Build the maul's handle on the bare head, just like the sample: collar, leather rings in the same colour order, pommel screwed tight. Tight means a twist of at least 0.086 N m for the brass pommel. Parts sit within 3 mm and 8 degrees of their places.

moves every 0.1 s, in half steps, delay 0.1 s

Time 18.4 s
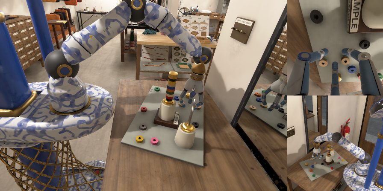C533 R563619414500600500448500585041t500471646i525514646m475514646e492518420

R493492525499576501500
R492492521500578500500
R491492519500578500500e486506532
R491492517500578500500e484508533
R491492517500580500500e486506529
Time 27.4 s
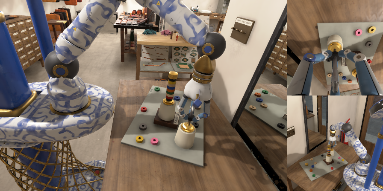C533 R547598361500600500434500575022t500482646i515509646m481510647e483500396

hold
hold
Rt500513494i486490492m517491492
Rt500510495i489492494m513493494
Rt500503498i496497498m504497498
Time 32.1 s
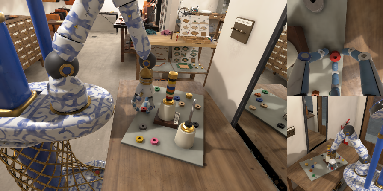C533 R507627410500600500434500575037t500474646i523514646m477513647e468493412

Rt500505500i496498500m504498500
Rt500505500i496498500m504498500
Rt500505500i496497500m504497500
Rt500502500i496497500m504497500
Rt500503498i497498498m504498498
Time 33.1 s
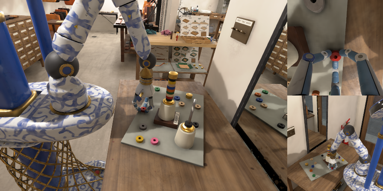C533 R507627410500600500434500575025t500481646i518510646m482511646e467493412

R499456496e459478494
R491430478e439466474
R488410460e423458448
R486404440e420458430
R488404424
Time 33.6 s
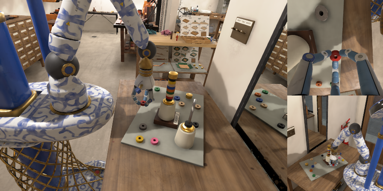C533 R505607402501600501434500575025t500481646i518510646m482511646e450484401

R500408419
R511408417
R529410419
R546412423499500501500
R566420432
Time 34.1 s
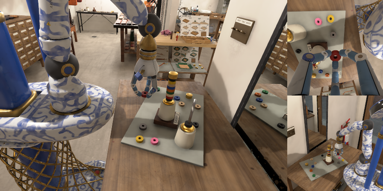C533 R510582381500600501434500576025t500481646i518510646m482511646e439480387

R582426442
R597436450i484493492m514490492
R606448456
R607464457e609540534
R603480458e607548519
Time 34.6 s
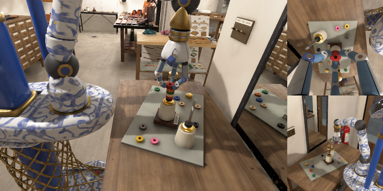C533 R532567369499600500434499575025t500480646i518511646m482510646e462487397

R578496461e582542501
R553506466e556530493
R525506480e527516494
R509502492500500497500
hold
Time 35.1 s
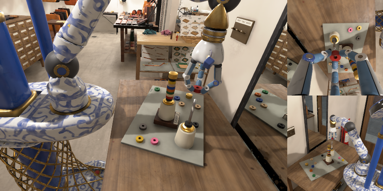C533 R548566361499600500434500575025t500480646i518511646m482510646e475494396

hold
Ri486492493
hold
hold
R501522501
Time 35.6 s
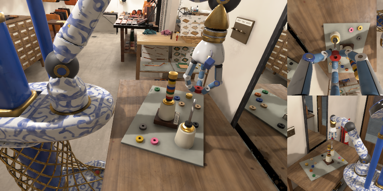C533 R548566361500600500434500575025t500480646i518511646m482510646e475494396

R503542503
R503546503
R500540500
R499536499
R500536500i486491493m515492493
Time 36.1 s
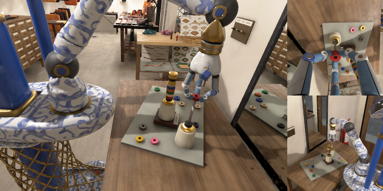C533 R548578361500600500434500575025t500480646i518511646m482510646e477495397

R500548500
R500562500e519516509
R500570500
R500570500
R499558499e515508487
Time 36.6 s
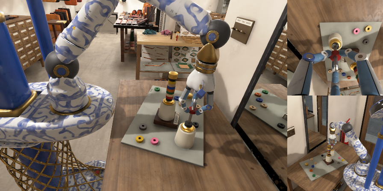C533 R548594361500600500434500575025t500480646i518510646m482511646e482500398

R500540500
R500520500
hold
Ri485493492m514490492
hold
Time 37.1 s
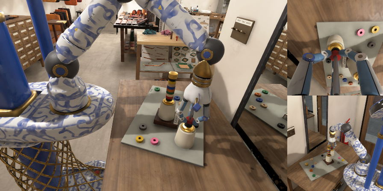C533 R548600361500600500434500575025t500481646i518510646m482510646e484500396

Rt500509496i488494495m511493495
Rt500503499i496498499m504498499
Rt500499500i501500500m500501500
Rt500499500i501500500m499501500
Rt500498500i502500500
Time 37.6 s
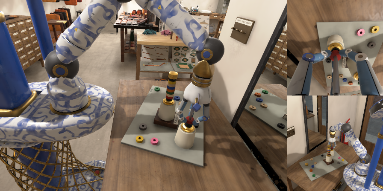C533 R548600361500600500434500575028t500479646i519511646m481511647e484500396

Rt500498500i502501500m498501500
Rt500495500i504502500m496502500
hold
Rt500496500
Ri501501500
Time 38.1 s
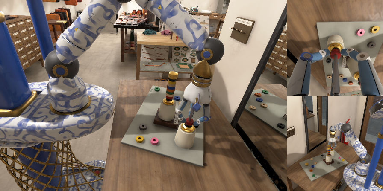C533 R548600361500600500434500575037t500473646i524513646m477513647e484500396

R500496500t500497500i502502500m498501500
R500472500t500496500i503502500m497502500
R500444503t500497500
R505422514m498501500
R515412532
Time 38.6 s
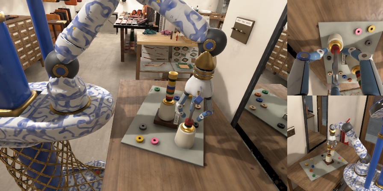C533 R548589363501600500434500575045t500469646i527515646m474515647e480497396

R528424564
R537444591e498506534
R536460608e505512541
R531472615e505512541
R524484616e505514541
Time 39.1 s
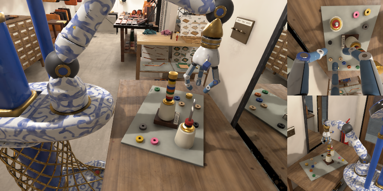C533 R557574390500600500434501575045t500469646i527515646m474515647e478497405

R518500616
R513524615
R506546608
R501570591
R498590572e514528542
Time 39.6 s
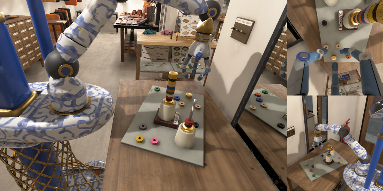C533 R559583416500600500434500575045t500469646i527515646m473515647e480503416

R496604552e517532539
R495610537e520536531
R498610521e526538522
R497604511500500500500e526538517
R498582504e522532512
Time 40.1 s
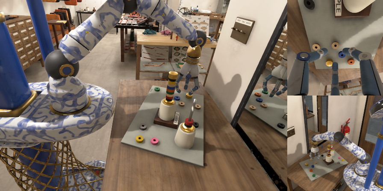C533 R559614426499600500434500575045t500469646i527515646m473515647e486513424

R500554500
R500528500
R499510499
hold
hold
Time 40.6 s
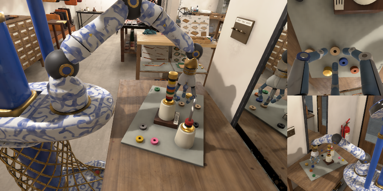C533 R558620426500600500434500575045t500469646i527515646m473515647e488516425

hold
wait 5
R501516499
R500532497
R500536497
R500528500t500502500i498499500m503498500
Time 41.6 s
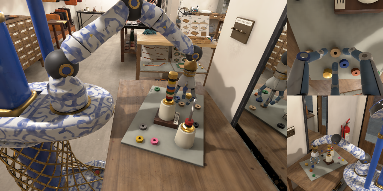C533 R559625425500600500434500575045t500469646i527515646m473515647e490519425

R499516501t500505500i496498500m505497500
Ri496498500
Rt500505500i496498500m505497500
Rt500505500i496498500m505497500
Rt500505500i496498500m505497500
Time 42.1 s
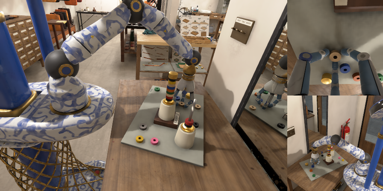C533 R559627425500600500434500575032t500476646i522513646m480512647e490520425

Rt500505500i496498500m505497500
Rt500502499i497498499m504498498
Rt500507496i491494495m511494494
Rt500511495i485491492m516491491
R501496499t500513494i483491491m516491491
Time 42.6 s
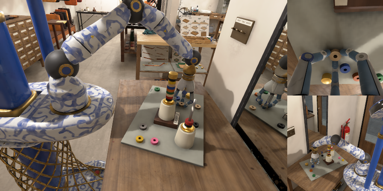C533 R559627425500600500434500575027t500478646i520511646m483510646e490520425

R501480499i484491492
R503458497t500512495
R508432488m515492493
R514414474e484468482
R521406454e488470475
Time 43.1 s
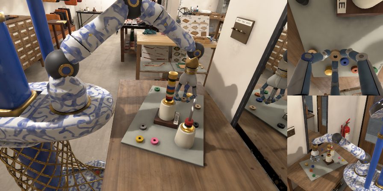C533 R560614422500600500434500575027t500478646i520512646m483510646e488514422

R523406439e495472464
R518410424e496474457
R510416418e494474457
R500422414500500500500e489472458
R489426410
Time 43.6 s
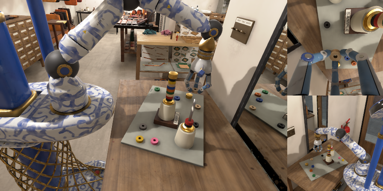C533 R564588400500600500434500575027t500478646i520512646m483510646e485506411

R476430408
R468434408
R459440407
R455444409
R453452410e470474470
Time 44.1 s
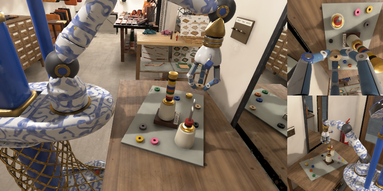C533 R553571375501600500434500575027t500478646i520512646m483510646e477496400

R459460416e477480475
R472472434e487488477
R484482452e495496483
R493492474
hold
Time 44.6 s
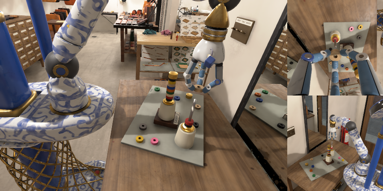C533 R548566361500600500434500575027t500478646i520512646m483510646e474493394

R499500499
hold
hold
Ri484490492m515493493
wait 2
R501520504
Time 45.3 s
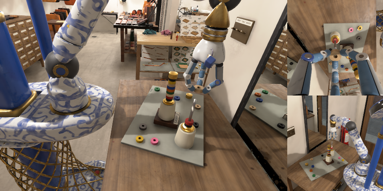C533 R548566361500600500434500575027t500478646i520511646m483510646e474493394

R503540506
R503546503
R501542501
R499538501
R499536501
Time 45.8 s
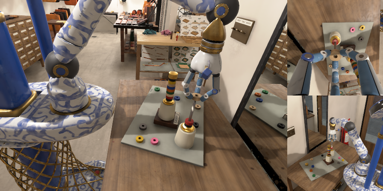C533 R548576362500600500434500575027t500478646i520511646m483510646e476494395

R500546500
R500558500e518514508
R500566500e521516508
R500570500e522518504
R500558500e520516501
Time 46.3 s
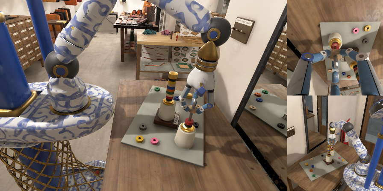C533 R548593362499600500434500575027t500478646i520511646m483510646e481498396

R500542500e514510501
R499520499e506504500
R499506499e501502501
R500500500
hold
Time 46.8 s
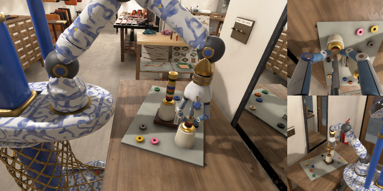C533 R548599362500600500434500575027t500478646i520511646m483510646e483500396

Rt500509496i488492494m510494495
Rt500503499i496497499m504498499
Rt500499500i501500500m499500500
Rt500499500i501501500m499501500
Rt500498500i501501500m499501500
Rt500498500i501501500m498501500
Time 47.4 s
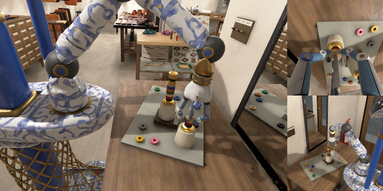C533 R548599362500600500434500575032t500476646i523512647m481511647e483500396

Rt500496500i503502500m497502500
Rt500497500m497502500
Ri501501500m496502500
Rt500499500m496502500
R500496500t500497500i501501500m496502500
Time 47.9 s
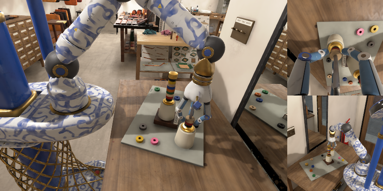C533 R548599362500600500434500575039t500472646i525514647m477514647e483500396

R500472500t500497500i502502500m496502500
R500444500
R501416504
R505400514t500499500
R518404541
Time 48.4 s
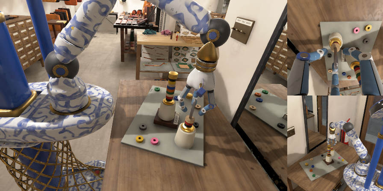C533 R549579364500600500434501575046t500469646i527516647m473516647e477495395

R528422569e493498525
R531450596e501506537
R529474612e502510538
R521492616e501510540
R513504615e499508541
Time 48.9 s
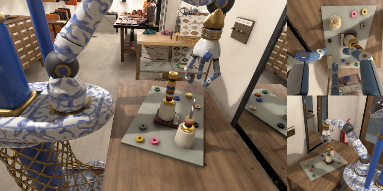C533 R556570391500600499434501576046t500469646i527516647m473516647e476496404

R503514619e495508542
R496522617e492508542
R487528614e487506542
R481532609e485506540
R471538608e482506540
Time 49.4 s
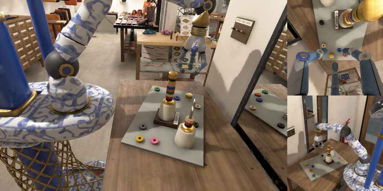C533 R554576420500600500434500576046t500469646i527516647m473516647e473498416

R464544603e480506540
R458548597e478504539
R454552593e478506539
R450560588
R447566581
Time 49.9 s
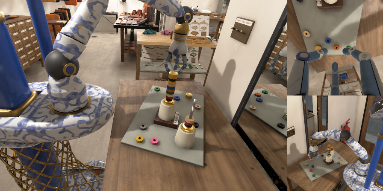C533 R542590446500600500434500575046t500469646i527516647m473516647e468500427

R446574571
R447582561
R457588547e495526539
R466588534e501530537
R481570517e507526526
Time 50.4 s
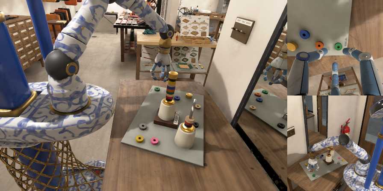C533 R530613462500600500434500575047t500469646i527516647m473516647e465506437

R491550505
R496526501
R499510501
hold
hold
